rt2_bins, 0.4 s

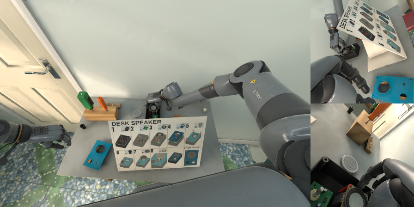R 597 -97 55, 13 -3 -99, 39 92 2, 34, tips 17 11 124, 26 78 125, 6 44 66, -13 42 58. L 389 330 194, 0 -1 -100, -25 97 -1, 0, tips 24 -32 124, 25 -60 125, 6 -35 77, -12 -33 67. Base. Head -11 54. Camera 122 -14 760, 57 -12 -81, -20 -98 0

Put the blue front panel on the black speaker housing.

0 127 128 138 128 128 128 165 128 129 128 128 129 128 128 128 133 128 127 132 128 128 128 128 128 128 254 128 128 128 128 128 128 128 128 128 128 128 128 128 128 128 128 128
